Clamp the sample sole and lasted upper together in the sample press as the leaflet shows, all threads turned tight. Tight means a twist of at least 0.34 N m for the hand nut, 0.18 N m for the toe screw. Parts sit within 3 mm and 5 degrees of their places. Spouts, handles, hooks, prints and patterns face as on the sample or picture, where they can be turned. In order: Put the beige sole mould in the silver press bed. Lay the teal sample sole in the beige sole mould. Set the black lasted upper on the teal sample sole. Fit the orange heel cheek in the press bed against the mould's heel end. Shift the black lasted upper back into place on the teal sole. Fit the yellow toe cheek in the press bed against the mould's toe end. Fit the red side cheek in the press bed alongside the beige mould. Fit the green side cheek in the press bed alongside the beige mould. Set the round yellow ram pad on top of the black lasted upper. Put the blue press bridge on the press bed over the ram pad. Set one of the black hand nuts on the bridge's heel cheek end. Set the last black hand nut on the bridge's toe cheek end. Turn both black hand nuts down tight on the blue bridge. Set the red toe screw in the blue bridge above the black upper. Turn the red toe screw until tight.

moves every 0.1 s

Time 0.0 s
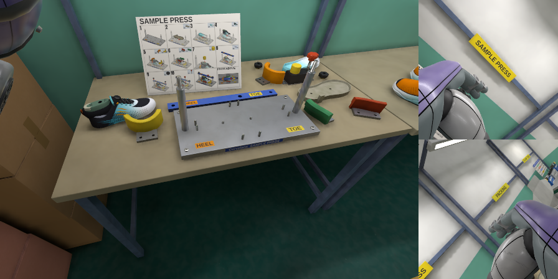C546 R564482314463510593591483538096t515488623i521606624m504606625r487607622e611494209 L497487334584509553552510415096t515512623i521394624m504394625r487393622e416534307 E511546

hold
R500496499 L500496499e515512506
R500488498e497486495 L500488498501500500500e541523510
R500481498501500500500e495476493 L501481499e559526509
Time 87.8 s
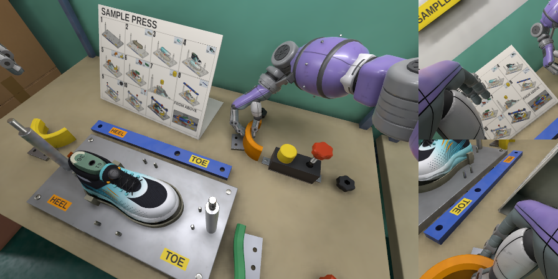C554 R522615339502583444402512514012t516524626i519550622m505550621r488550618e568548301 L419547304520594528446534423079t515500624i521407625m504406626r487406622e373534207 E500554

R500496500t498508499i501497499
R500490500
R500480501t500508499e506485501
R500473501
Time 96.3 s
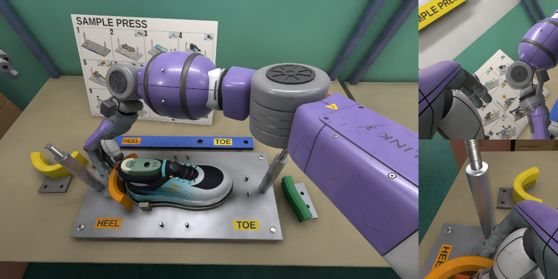C554 R439607301516579441403525507013t515523627i521551623m504551621r488550618e522550301 L419547304520594528446534423061t516493624i521419626m504416626r487418622e373534207 E500554

Li502508502m499509503r499512501
Li501508501m500510501r500511501
Li499512500m501513499r501512500
Li499513499m501513498r501512499
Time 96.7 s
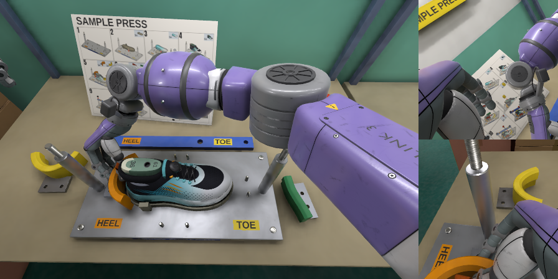C554 R439607301516579441403525507013t515523627i521551623m504551621r488550618e522550301 L419547304520594528446534423048t516492624i522430627m504429627r487432623e373534207 E500554

Li499512498m500513498r501510499
Li499511498m500512498
hold
hold
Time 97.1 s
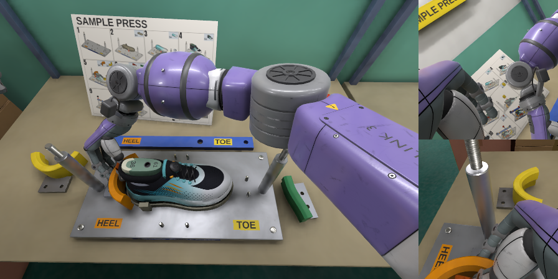C554 R439607301516579441403525507013t515523627i521551623m504551621r488550618e522550301 L419547304520594528446534423035t516492624i521442625m504442625r487440622e373534207 E500554

hold
R499495504t500507499i500498499 L499502500499503500500
R498489508t500502500i500499500m500499500 L497504500498506500500
R496480513t500499500i500501500m500501500r500501500 L495508501497511499500
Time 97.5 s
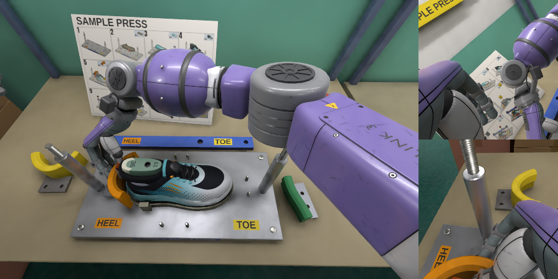C554 R439605302516579441403525507015t514521627i521551623m503552622r488550618e522550301 L418548304521594525442533426034t516492624i521443625m504443625r487440622e373534208 E500554

R496471516t500498500r500502500 L494512502495515499500
R497461517500501500500t501499500i500502500m500502500r500503500 L493514502494518499500
R501457515501502501500t501498500i500502500m500502500r500503500 L493514502494519500500
R515466510503506504500t501498499i500507501m500507501r500509501 L493514502494519500500
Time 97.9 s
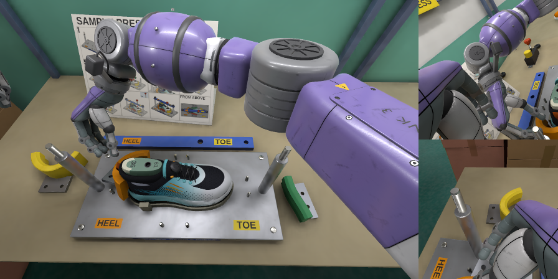C554 R439589309514580442403523510019t515520627i521554623m503554622r488553618e520543302 L415554305527596511425529440034t516492624i521443625m504443625r487440622e371533215 E500554

R529480504506510508500t500497498i500514501m500514502r500512502e562489515 L494514502495518501500
R538488499507513510500t500499498i500515502m500514503r499512502 L495513502495518501500
R540488497508513511500t500501499m500510502r499512502 L495513502494519502500
R541488496508513511500t500503499m501505501 L493515502494519502500
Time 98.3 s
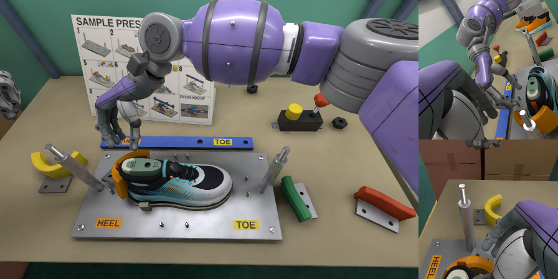C554 R452584309492586450405508529035t515519625i521570625m503569625r488569621e547539306 L413560305527596497411524460034t516492624i521443625m504443625r487440622e370531226 E500554

R542488496508513511500i500502500e570492490 L493515502494520503500
R545487496509513511500e569489484 L494515502494520503500
R547486496510513510500t500501500m500501500r500501500e566488478 L495514502495520503500
R551485496510512508500e565489471 L494514502495519504500
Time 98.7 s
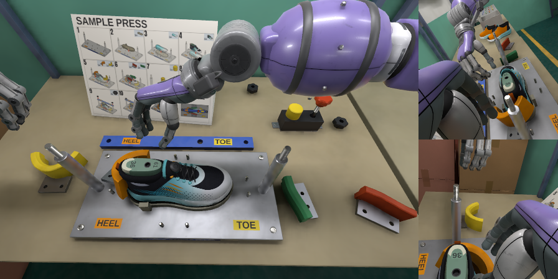C554 R470579308471590466412488546034t515522624i521571625m504571625r487572621e576535300 L410565305521596483403518485034t516492624i521443625m504443625r487440622e371529239 E500554

R554483496510512507500e562490464 L494514501495519504500
R555484496509511505500 L495514501495520504500
R554484496509510503500 L495514501496520504500
R555483498508510501500 L495514502496520505500
